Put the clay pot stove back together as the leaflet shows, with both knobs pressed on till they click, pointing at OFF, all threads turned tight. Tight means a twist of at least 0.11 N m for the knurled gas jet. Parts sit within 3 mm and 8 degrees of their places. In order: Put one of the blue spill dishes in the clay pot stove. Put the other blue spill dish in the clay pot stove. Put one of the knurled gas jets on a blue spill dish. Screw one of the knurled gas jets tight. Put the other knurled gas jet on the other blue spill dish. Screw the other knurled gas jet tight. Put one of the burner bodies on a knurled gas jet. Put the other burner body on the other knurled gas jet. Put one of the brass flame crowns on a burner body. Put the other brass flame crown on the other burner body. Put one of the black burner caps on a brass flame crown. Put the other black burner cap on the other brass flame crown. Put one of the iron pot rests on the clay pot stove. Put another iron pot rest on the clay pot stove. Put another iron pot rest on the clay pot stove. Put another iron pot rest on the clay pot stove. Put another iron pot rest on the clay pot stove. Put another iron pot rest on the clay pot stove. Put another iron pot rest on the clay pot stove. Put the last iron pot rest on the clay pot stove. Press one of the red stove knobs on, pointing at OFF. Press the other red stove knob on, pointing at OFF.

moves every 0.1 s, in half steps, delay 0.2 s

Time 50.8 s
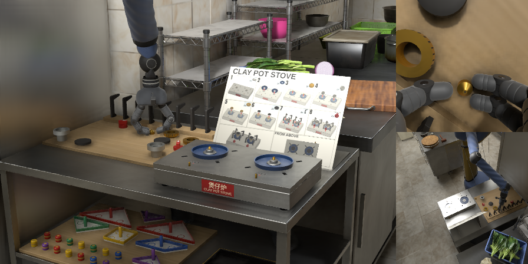C517 R455663785500600500400500490023t500476658i515522660m485522660e449516692

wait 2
R498496498
Rt500505500i500495500m500495500
hold
R498498498t500505500i500495500
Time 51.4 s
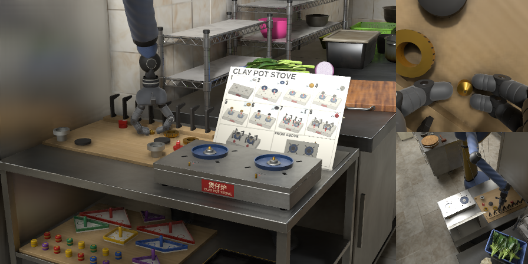C517 R455663785500600500400500490022t500477659i515522660m485521660e449515692

Rt500503500i500495500m500495500
Rt500503500i500495500m500495500
Rt500498500i500499500m500495500
Ri500501500m500495500
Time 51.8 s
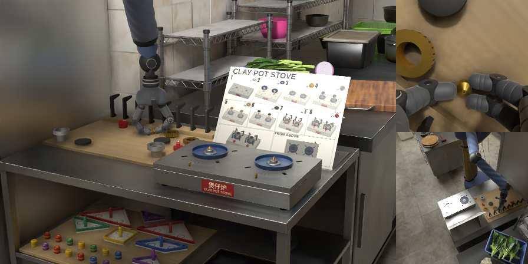C517 R455663785500600500400500490012t500482659i515517660m485515660e449516692

Rm500495500
Rt500501500i500499500m500501500
Rt500504499i500497499m500500499
Rt500506498i500496499m500499499
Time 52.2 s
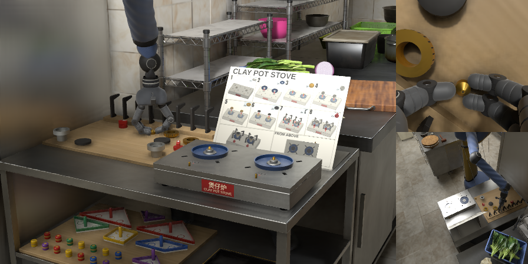C517 R455663785500600500400500490012t500480658i515517660m485512660e449516692

Rm500498499
Ri500495498m500497498
Rt500504498
Rm500497499
